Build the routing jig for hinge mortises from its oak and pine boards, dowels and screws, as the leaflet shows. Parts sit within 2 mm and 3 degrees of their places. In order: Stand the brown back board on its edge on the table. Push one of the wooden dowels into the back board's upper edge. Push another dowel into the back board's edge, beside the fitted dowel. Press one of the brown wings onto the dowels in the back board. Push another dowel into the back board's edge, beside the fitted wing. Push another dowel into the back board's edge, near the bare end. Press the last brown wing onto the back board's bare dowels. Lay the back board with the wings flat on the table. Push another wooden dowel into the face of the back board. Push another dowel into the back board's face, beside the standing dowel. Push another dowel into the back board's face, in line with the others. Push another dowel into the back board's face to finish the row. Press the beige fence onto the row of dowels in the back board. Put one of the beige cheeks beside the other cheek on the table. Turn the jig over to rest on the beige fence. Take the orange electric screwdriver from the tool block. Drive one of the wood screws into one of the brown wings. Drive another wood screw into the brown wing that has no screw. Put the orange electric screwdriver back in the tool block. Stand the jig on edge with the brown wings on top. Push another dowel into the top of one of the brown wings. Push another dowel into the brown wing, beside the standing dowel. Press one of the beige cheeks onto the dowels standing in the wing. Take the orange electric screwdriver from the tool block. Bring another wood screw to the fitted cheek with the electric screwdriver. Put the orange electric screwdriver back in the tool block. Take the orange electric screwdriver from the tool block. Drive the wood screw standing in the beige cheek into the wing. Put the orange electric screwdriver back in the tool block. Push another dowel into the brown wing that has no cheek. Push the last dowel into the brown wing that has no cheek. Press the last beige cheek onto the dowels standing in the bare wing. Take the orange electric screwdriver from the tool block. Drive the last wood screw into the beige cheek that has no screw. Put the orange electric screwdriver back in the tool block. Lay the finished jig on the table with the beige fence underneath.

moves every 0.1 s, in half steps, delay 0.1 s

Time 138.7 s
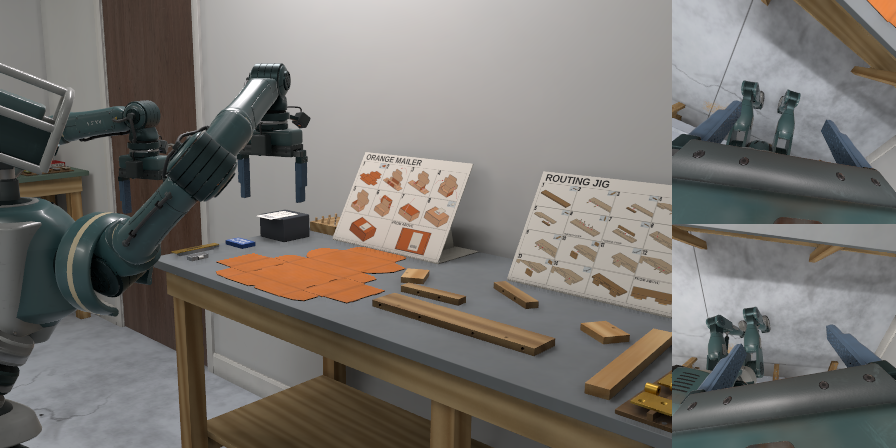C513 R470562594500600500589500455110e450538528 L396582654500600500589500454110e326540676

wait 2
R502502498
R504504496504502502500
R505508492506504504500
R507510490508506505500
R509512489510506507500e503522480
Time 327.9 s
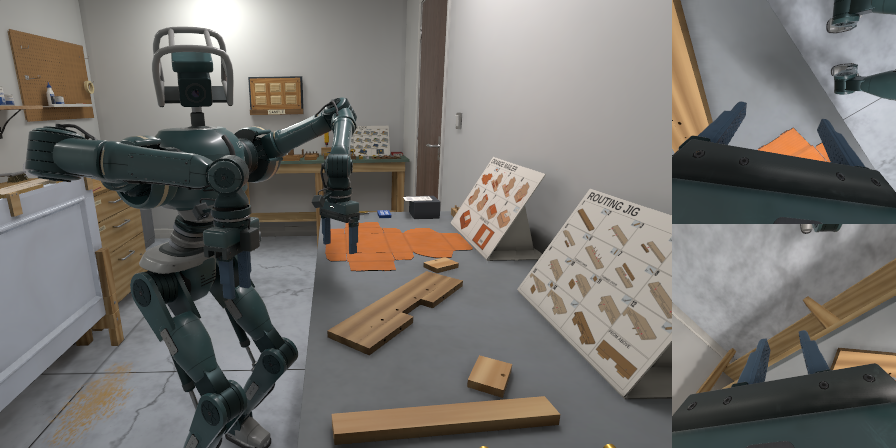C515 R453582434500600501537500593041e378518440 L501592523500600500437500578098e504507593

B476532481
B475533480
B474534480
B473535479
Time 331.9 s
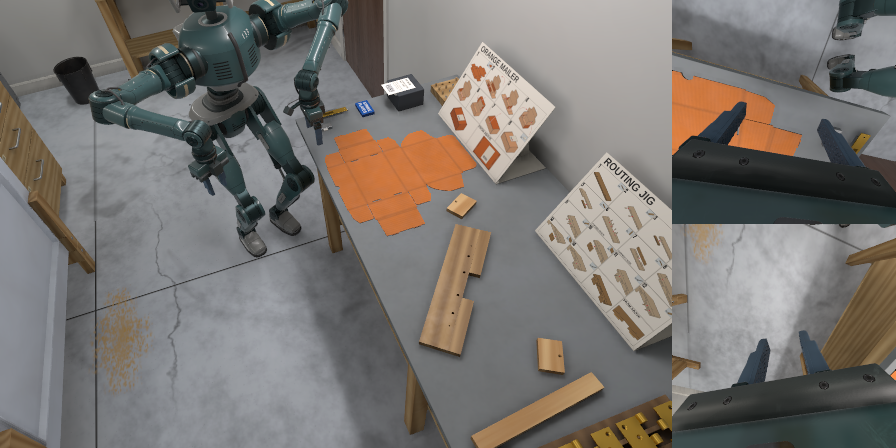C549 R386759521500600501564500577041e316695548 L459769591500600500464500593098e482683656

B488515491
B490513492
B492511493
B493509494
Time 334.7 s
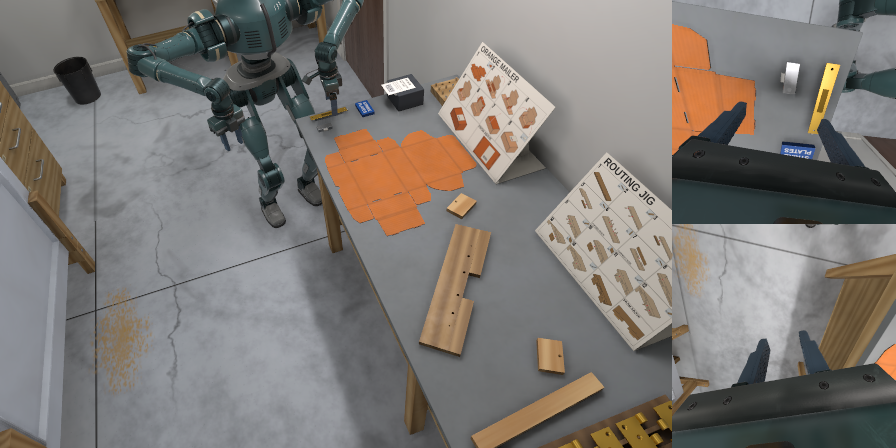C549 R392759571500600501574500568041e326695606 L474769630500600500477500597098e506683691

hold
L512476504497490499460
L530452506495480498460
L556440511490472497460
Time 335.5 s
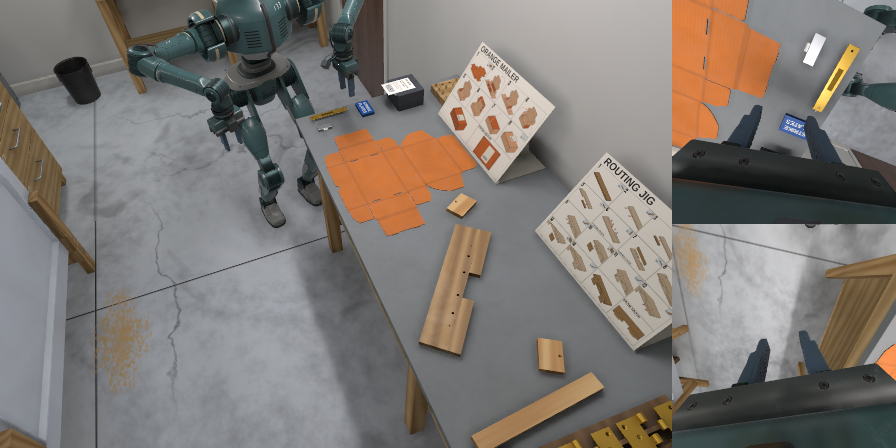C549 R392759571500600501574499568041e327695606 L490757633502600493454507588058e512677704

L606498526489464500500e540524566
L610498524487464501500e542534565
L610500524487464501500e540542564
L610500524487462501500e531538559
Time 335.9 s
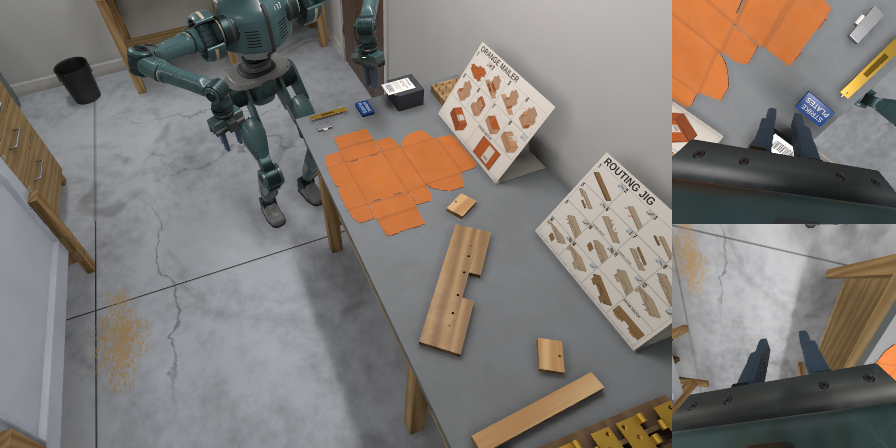C549 R392759571500600501574499568041e326695606 L515756640506599484429515569020e520681719

L608500525488462502500
L607500523486464503500e521538550
L608500525486464503500e519538544
L608500525486464503500
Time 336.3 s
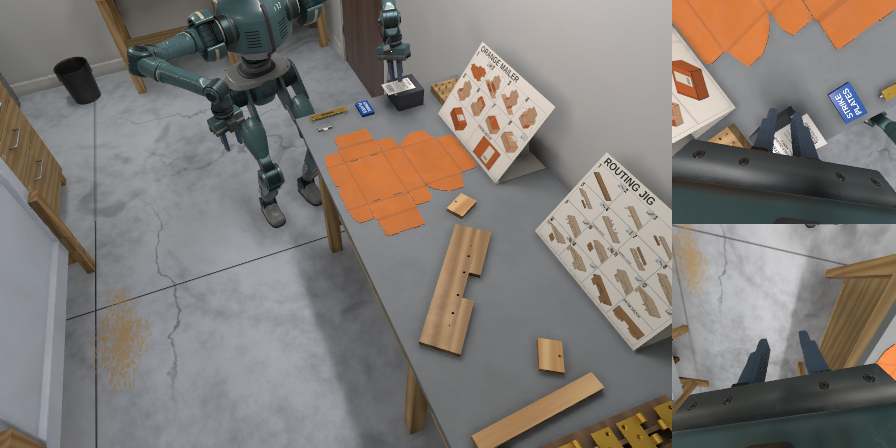C549 R392759571500600501574499568041e326695606 L538756645509597477413519546020e526689731

L608498525484464504500
L608500525485464506500
L607498523486466508500
L607498523486466508500
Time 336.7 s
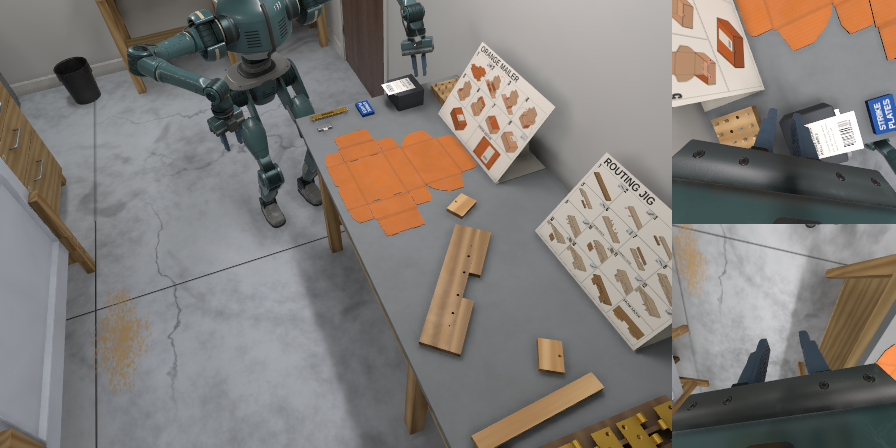C549 R392759571500600501574500568041e326694606 L561756651512594470404519519020e528695737

L608498525484466508500
L606502526484466508500
L605508524484464508500
L596528521484466508500
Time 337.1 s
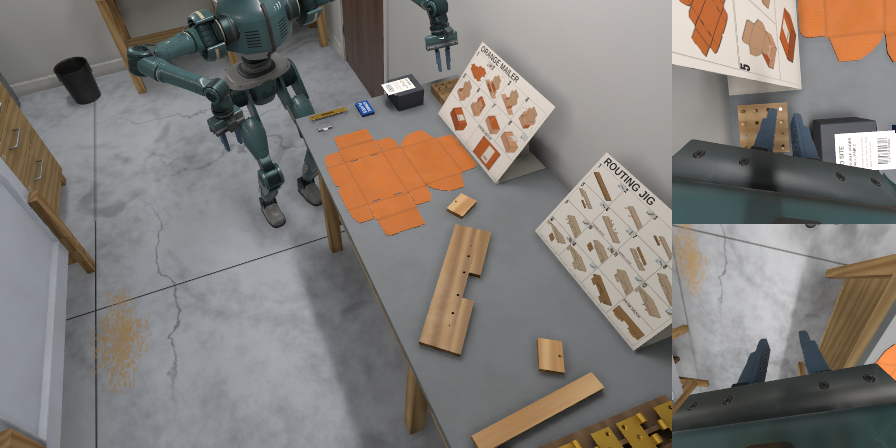C549 R392759571500600501574500568041e326694606 L584756656515592463401513493020e529700737

L582550518484466508500
L553572510484470508500
L527580503486474508500
L511574500490480506500
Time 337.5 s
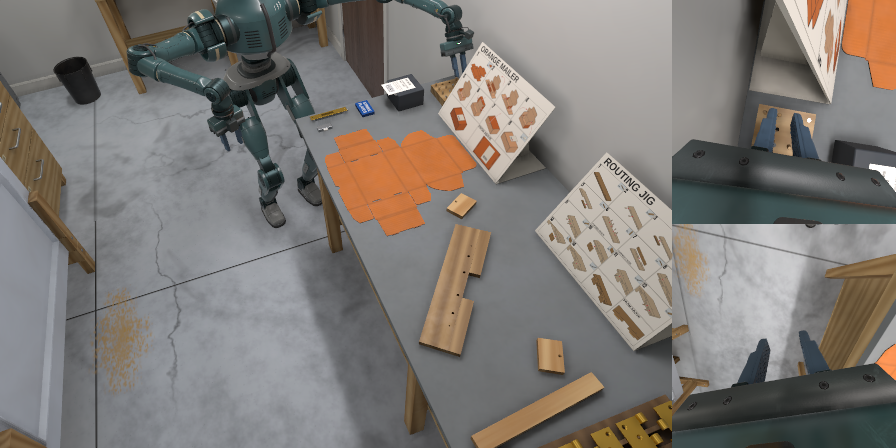C549 R392759571500600501574500568041e326694606 L598765659518588457404505471020e530708731

L504554499493486505500
L499530498
hold
hold
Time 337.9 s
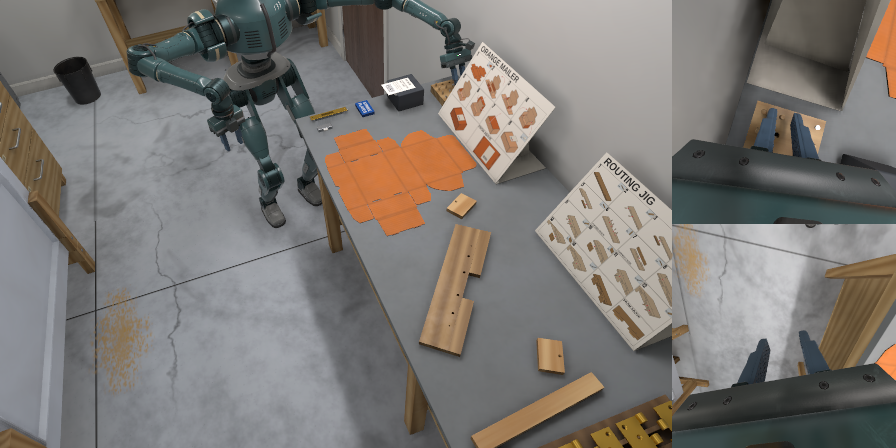C549 R392759571500600501574500568041e326694606 L599777659520587454408500461020e530714730

L500500500500500500500
L500502500
L500516500
L500530500
L502536499
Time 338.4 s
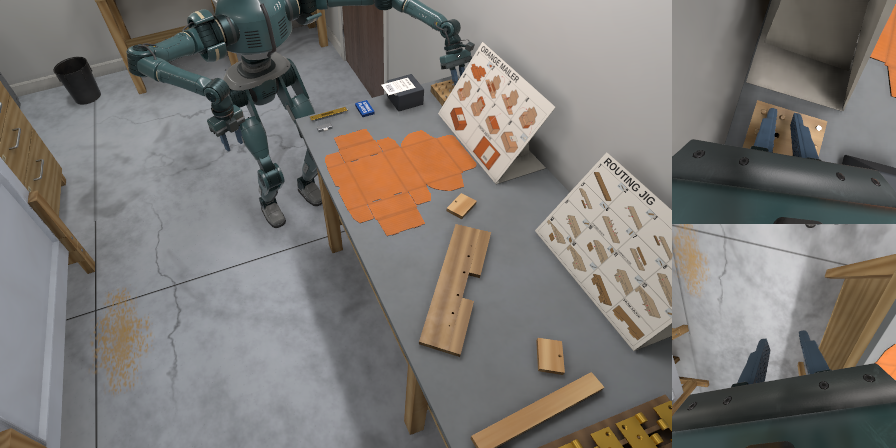C549 R392759571500600501574500568041e327694606 L599779659520587454408500461020e530715730

L501530497498500501500
L499518498
hold
hold
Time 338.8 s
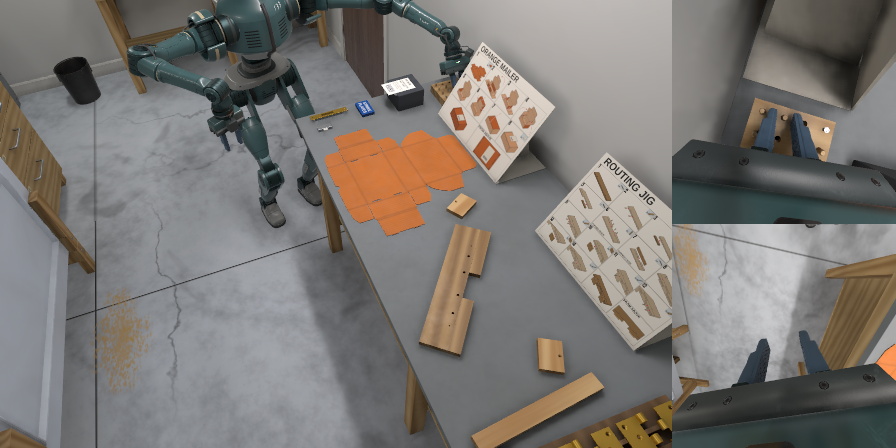C549 R392759571500600501574500568041e327694606 L599785659519586453408500461020e530718728

L500498500500500500480
hold
L500500500
hold
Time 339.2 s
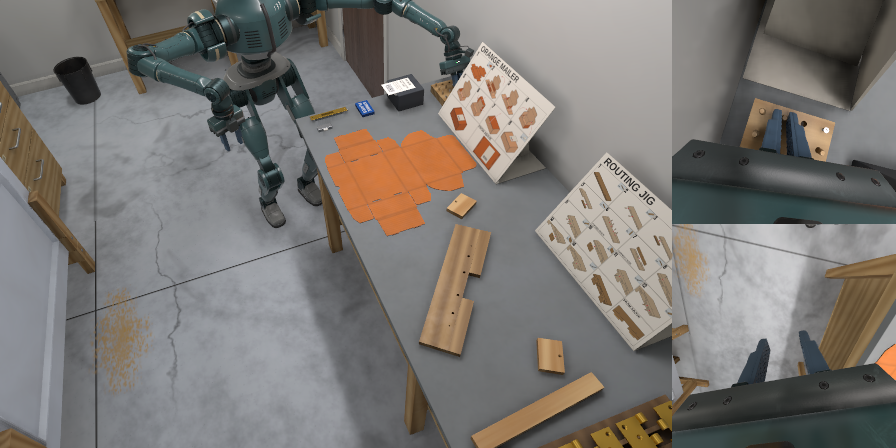C549 R392759571500600501574500568041e327694606 L599784659519586453408500461007e530718728

hold
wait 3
L500472500
L500442500
L497412497500504500500e500450511
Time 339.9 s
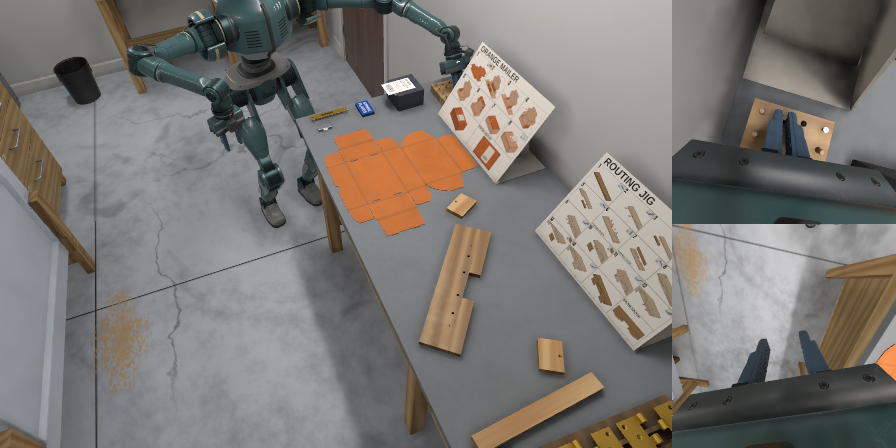C549 R392759571500600501574500568041e326694606 L599784659519586453408500461006e530717729

L490400495502508499500
L484392487502510499500
L476394481501510502500
L466400472501510502500
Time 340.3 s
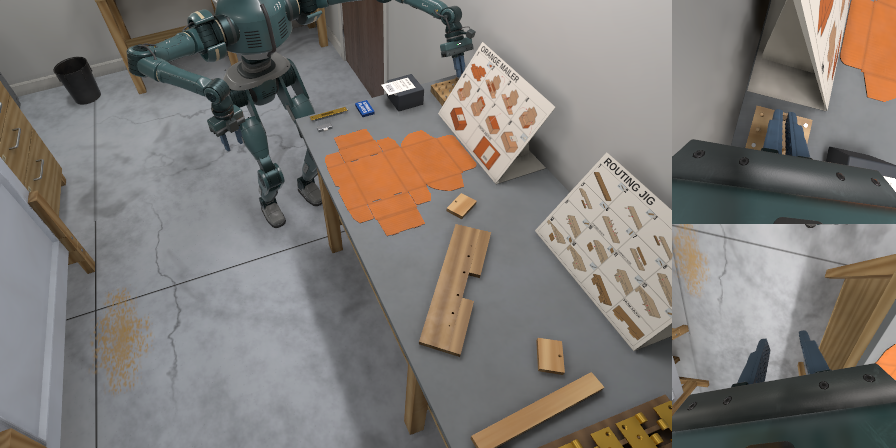C549 R392759571500600501574500568041e327694606 L597762658518587453406500465006e530707731

L456406463500510500500
L442426449500510500500
L430456439500510500500
L423496433500510500500
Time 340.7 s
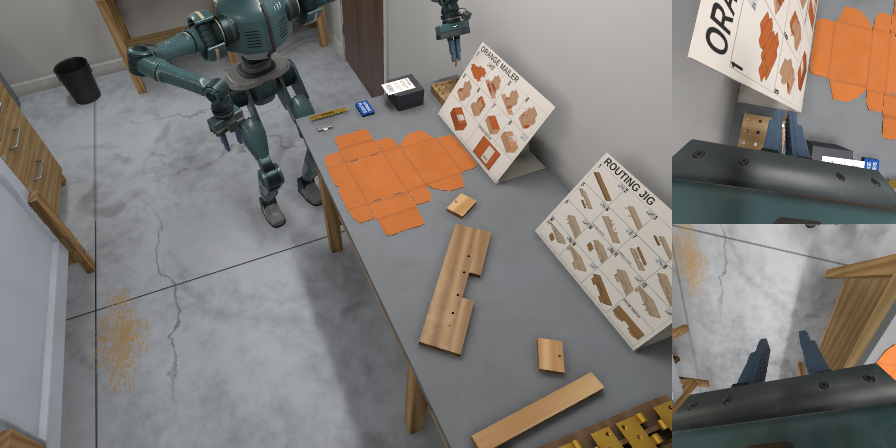C549 R392759571500600501574500568041e327694606 L590745652514587452404500471006e528698730

L426532436500510500500
L438568444500510500500
L454588458498510501500
L465594471498510501500
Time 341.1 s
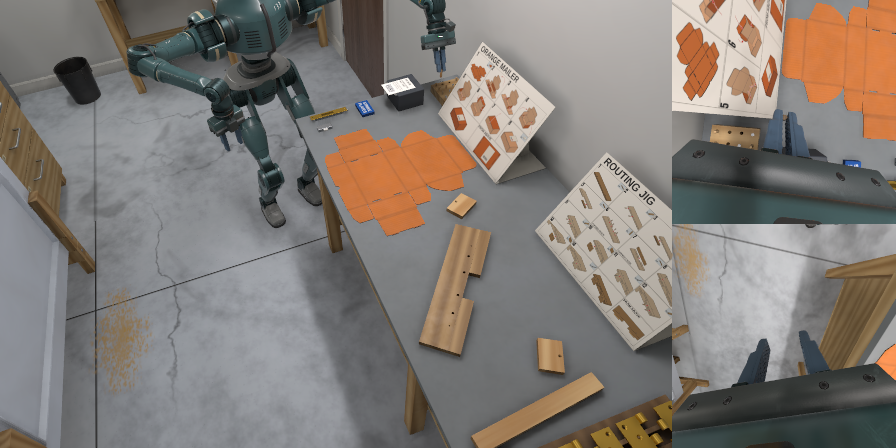C549 R392759571500600501574500568041e327694606 L573748637511587452402500479006e528698727

L472588478498508501500
L481570484500506500500
L485554489500506500500
L493528492
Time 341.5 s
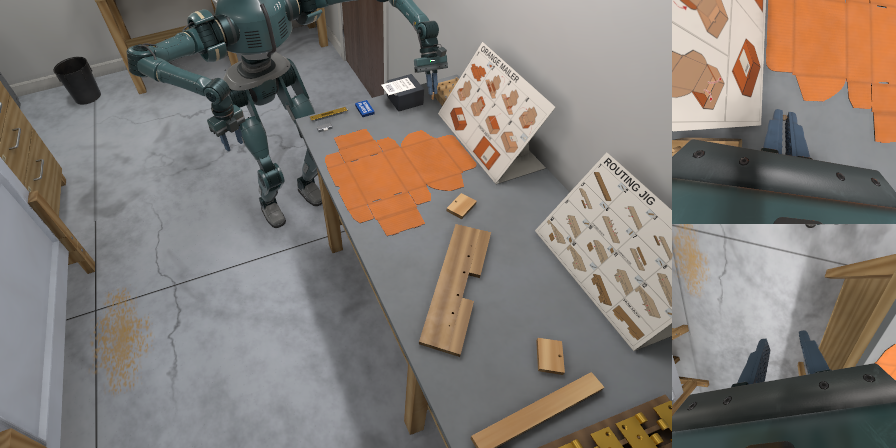C549 R392759571500600501574500568041e327694606 L567766632507587450401500485006e529705724

L497510499
hold
hold
hold
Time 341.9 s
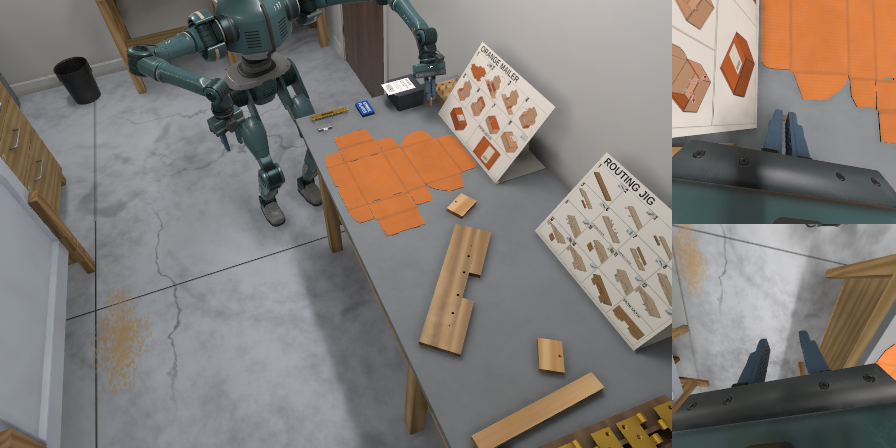C549 R392759571500600501574500568041e327694606 L566770631507586450401500487006e529706723

B501497501
B501493502
B502488503
B503483503
B504478505
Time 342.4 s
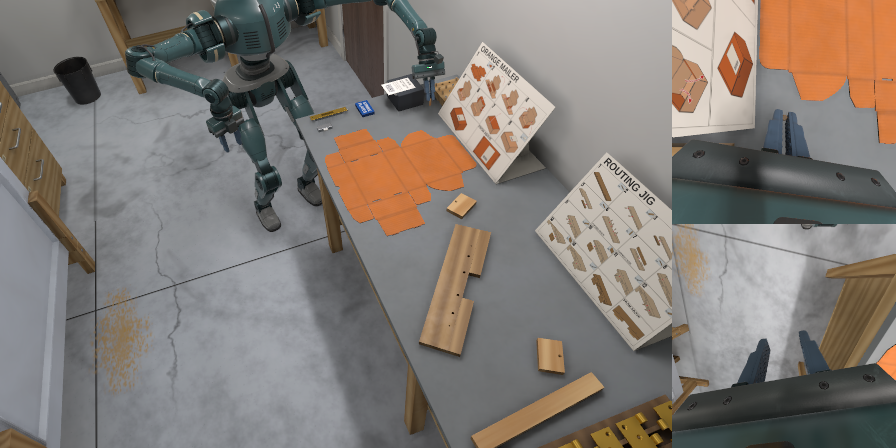C549 R391759569500600501573500568041e325694604 L565770630507586450401500486006e527706722

L499500498 B504474506
B505471507
B506468507
B506465508
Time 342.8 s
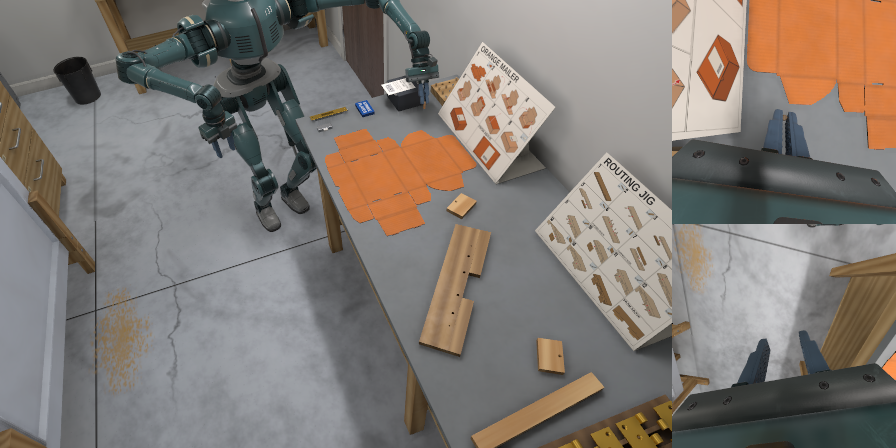C549 R385759562500600501572500569041e319694596 L559770625508586450401500484006e519706717

B506463509
B507462509
B507462509
B507462509
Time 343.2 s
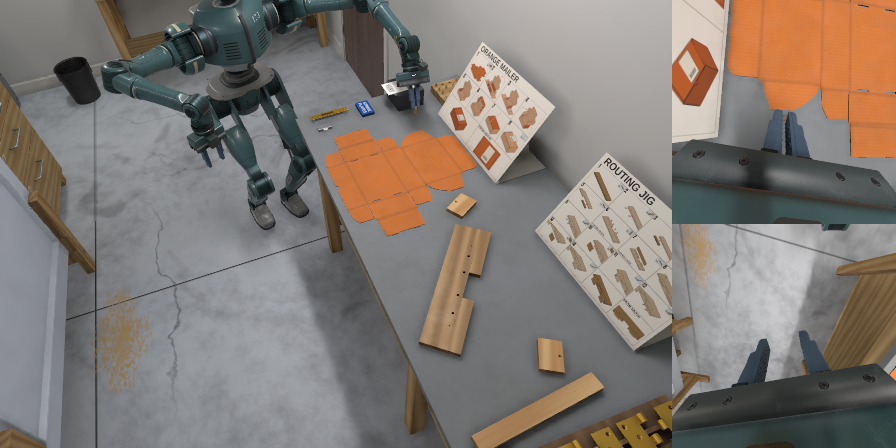C549 R378759551500600501570500571041e311694583 L550770618509586450402500482006e508706709

B506462509
B506464509
B506467508
B506470507
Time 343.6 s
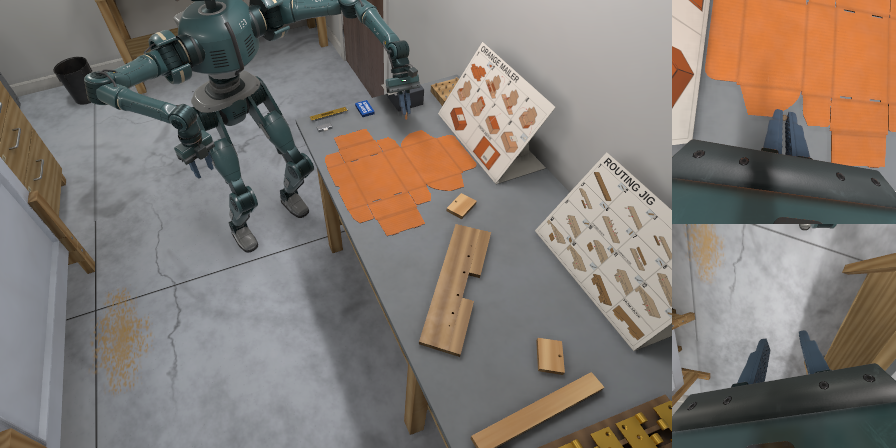C549 R371759539500600501569499573041e303694570 L541770611510586451402500479006e496706701

B505472506
B504476506
B503480505
B502485504
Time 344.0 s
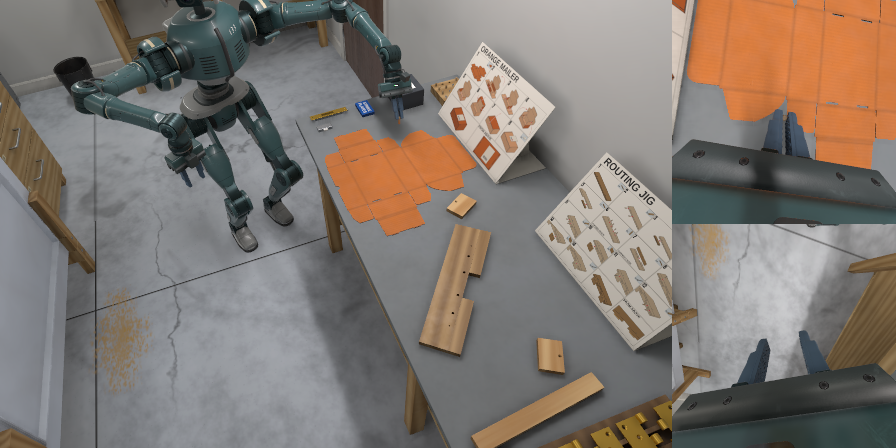C549 R366759530500600501567499574041e297694559 L534770605511586451403500477006e488706694

B502490502
hold
B501499500
B501498501
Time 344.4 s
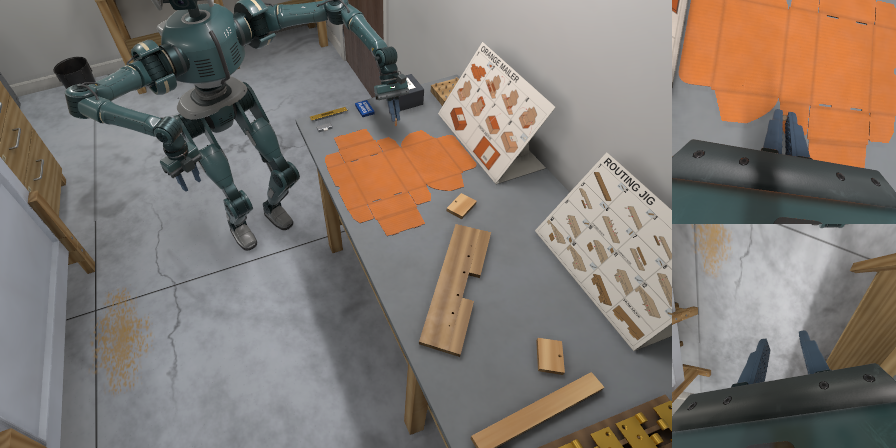C549 R364759526500600501567499575041e295694555 L531770603512586451403500477006e485706692

B503496503
B505493504
B507491505
B509489506
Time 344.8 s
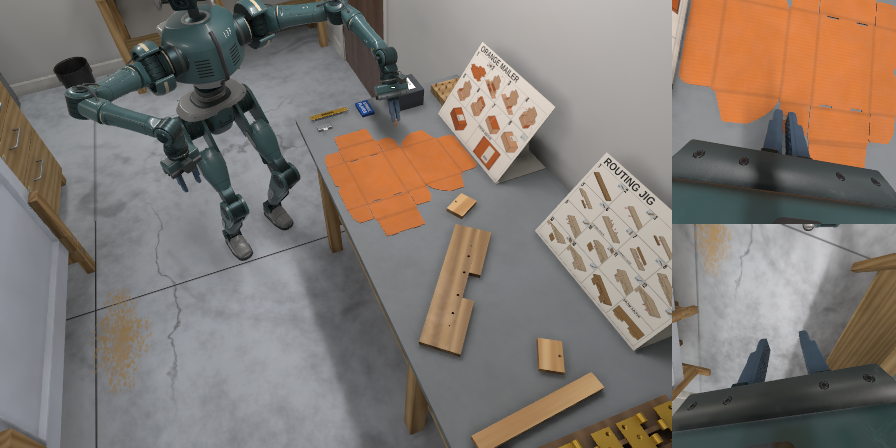C549 R364759525500600501566500575041e296694553 L532770603512586451403500476006e484706691

B510488507
B511486509
B513484510
B515482511
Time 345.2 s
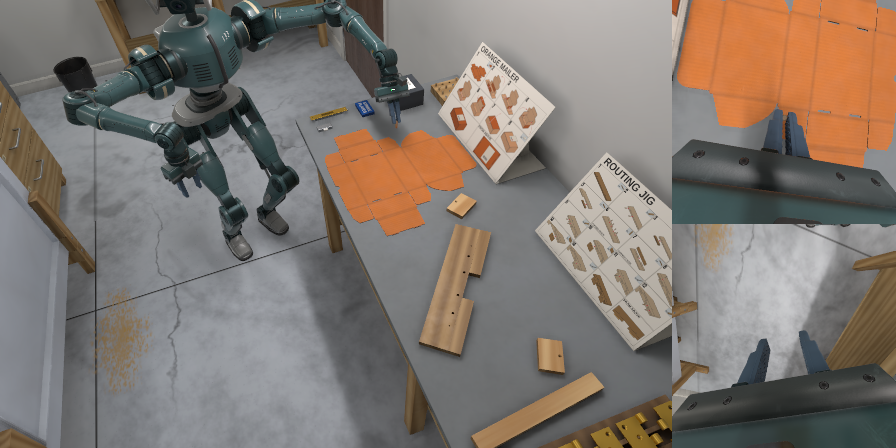C549 R366759519500600501564500576041e297694546 L532770600513586451403500474006e483706687

B516480512
B517478513
B519477514
B521475515
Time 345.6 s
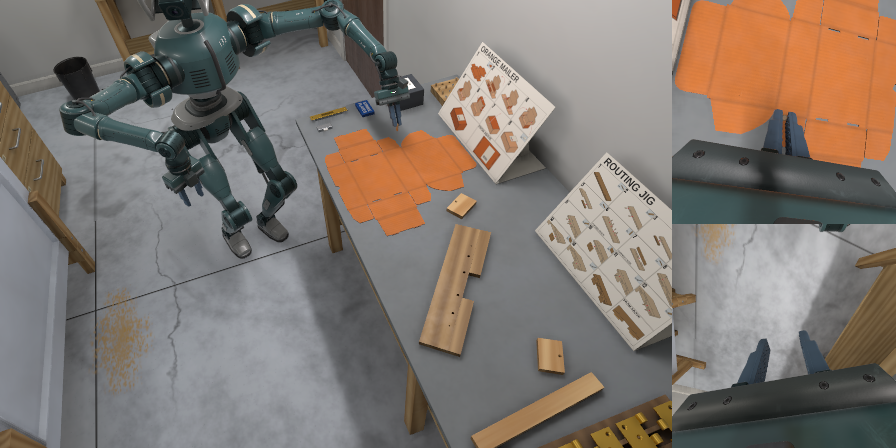C549 R369759509500600501562500579041e299694533 L532770596515586452404500471006e480706681

B522474516
B523472517
B524471517
B525469518
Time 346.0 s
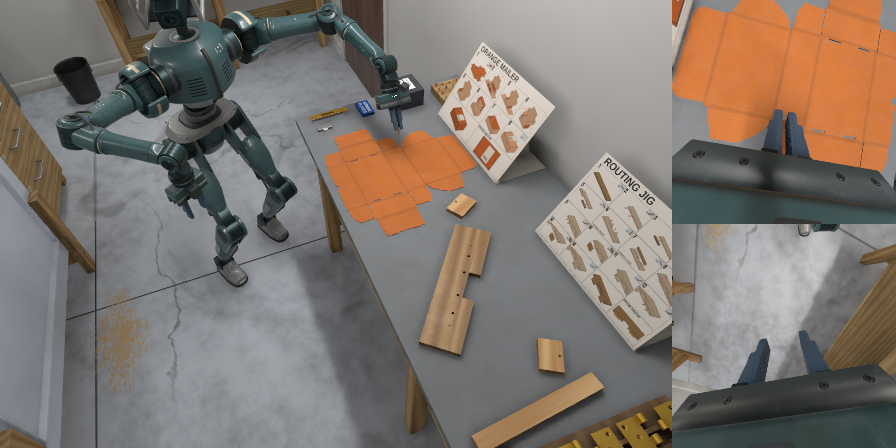C549 R375759495500600501558500581041e303694517 L533770590517586453406500466006e477706673

B526468519
B527467520
B529465521
B530464522
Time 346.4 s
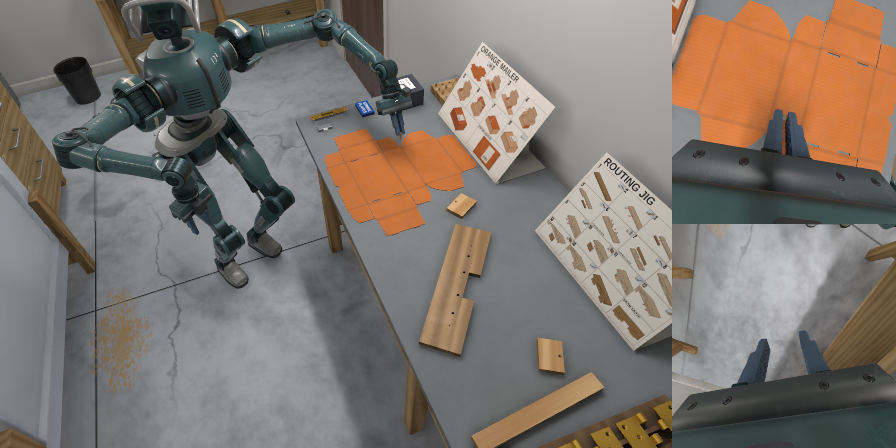C549 R381759480500600501553500585041e309694497 L534770583519586454408500461006e474706663

B531464522
B531463523
B532461523
B532461524
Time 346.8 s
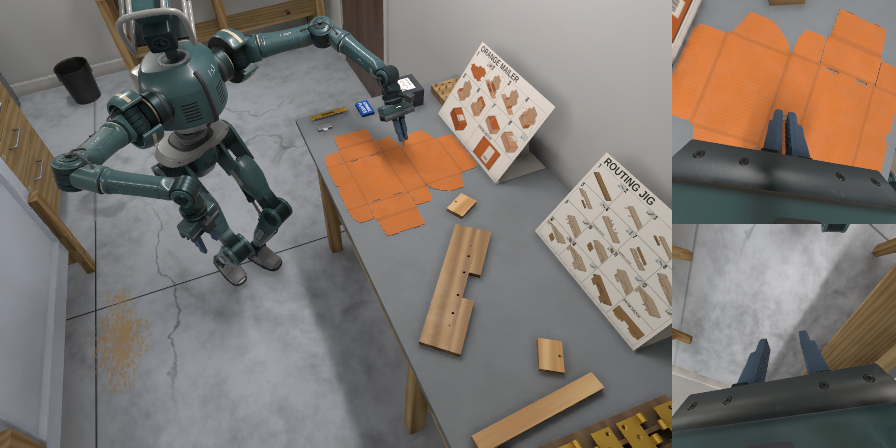C549 R390759462500600501548500588041e317694474 L536770575522586455411500455006e471706650

B533461524
B534460525
B534459524
B534459525
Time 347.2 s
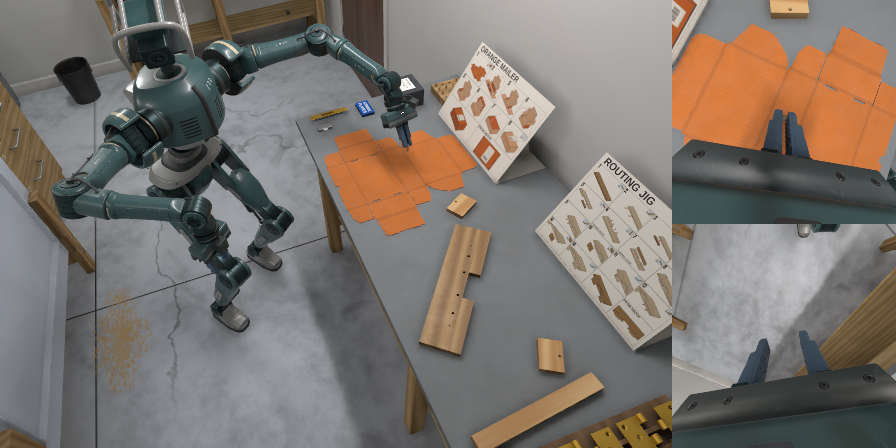C549 R402759443500600501541500591041e328694451 L539770567526586457414500449006e468706637

B534459525
B534459525
B534459525
B535458525
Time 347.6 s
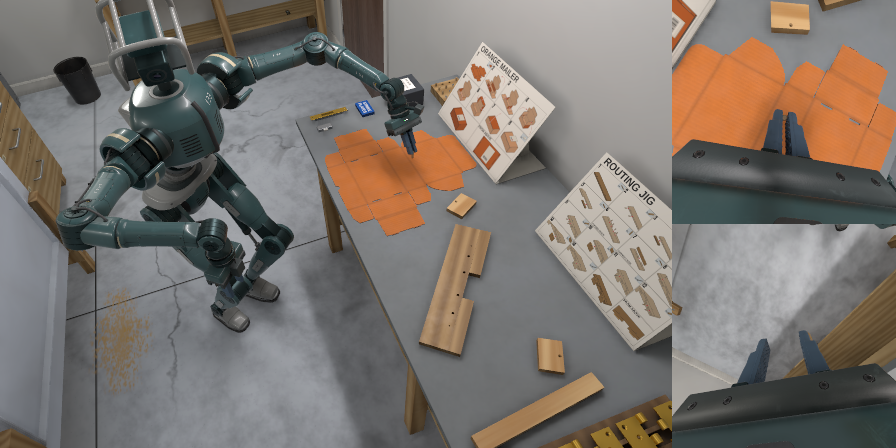C549 R414759425500600501535500594041e340694427 L542770558529586459418500443006e467706623

B535459525
B534459525
B533460525
B533460524
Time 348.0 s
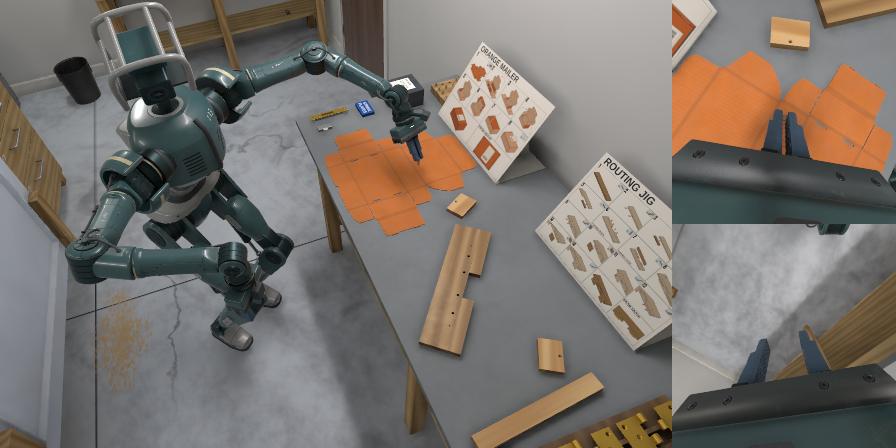C549 R429759408500600501528500596041e354694404 L546770550532586461422500437006e466706609

B533461523
B532461523
B532462524
B531462523
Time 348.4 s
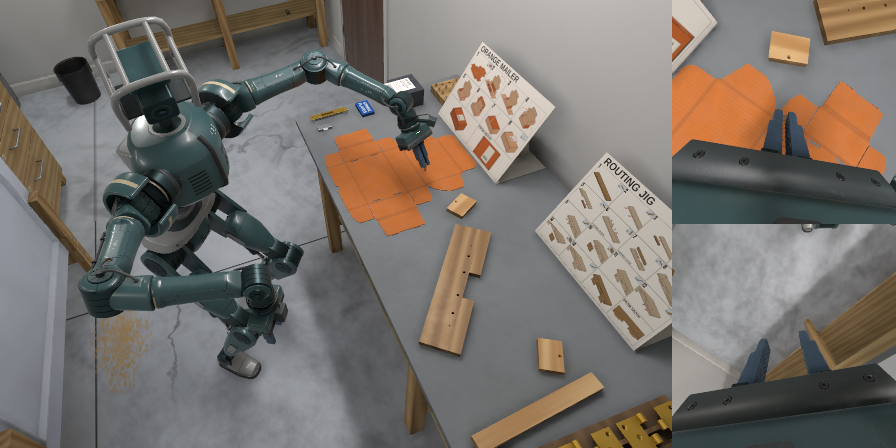C549 R443759392500600501521500598041e369694383 L551770542534586463427500432006e467706596

B530464522
B529465521
B529466521
B528467520
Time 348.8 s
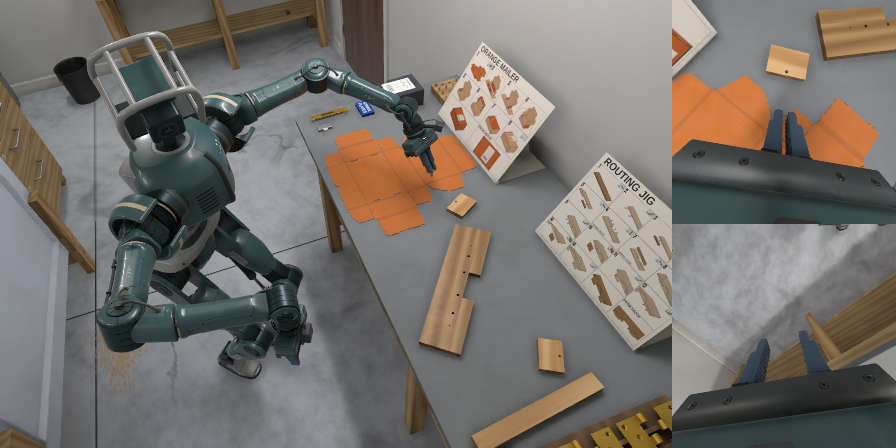C549 R458759378500600501514500599041e385694365 L555770535537586466432500427006e468706583

B527468519
B525469518
B524470518
B522472517
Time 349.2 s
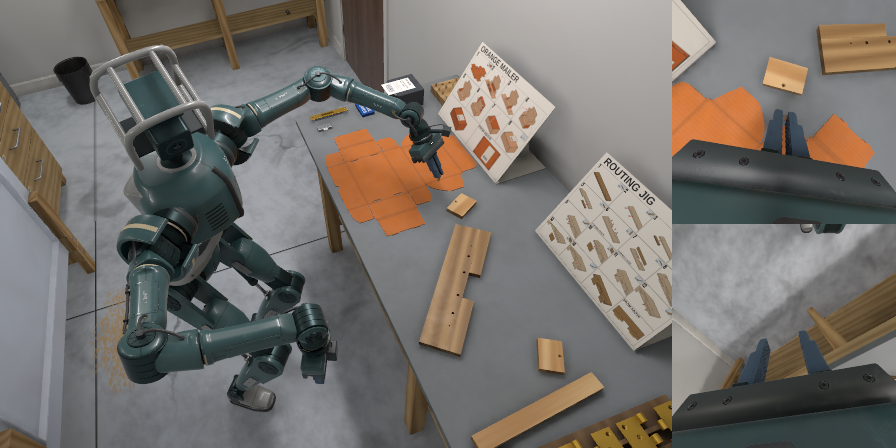C549 R472759367500600500509500600041e400694349 L560770529539586468436500423006e470706572

B521474516
B520475515
B519477514
B518479513
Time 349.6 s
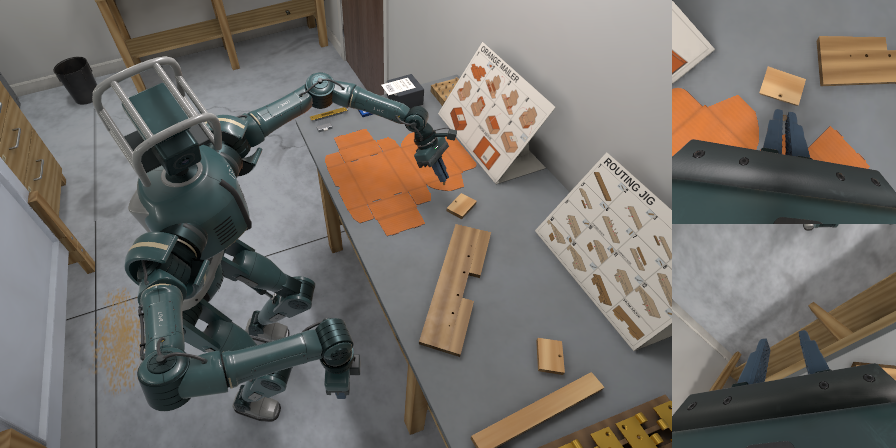C549 R483759359500600500504500600041e412694338 L564770525540586470440500420006e471706564

B516481512
B515482511
B513484509
B511486508
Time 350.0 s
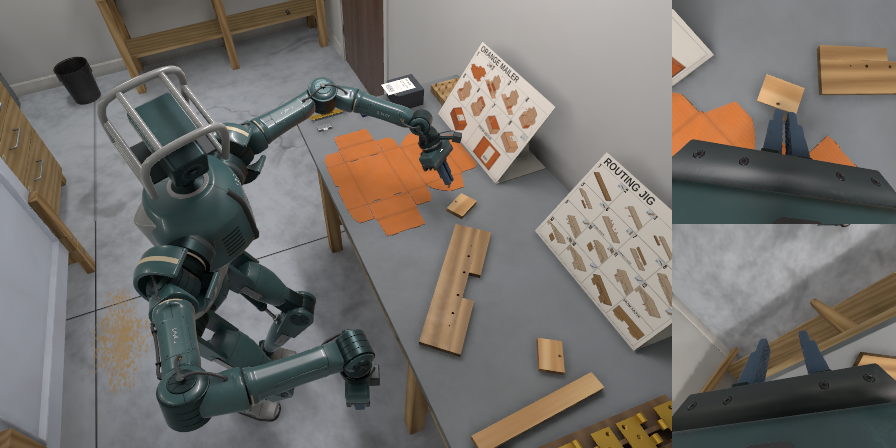C549 R492759353500600500500500600041e422694329 L567770522541586471443500418006e473706557

B509488507
B508490506
B507492505
B505494504
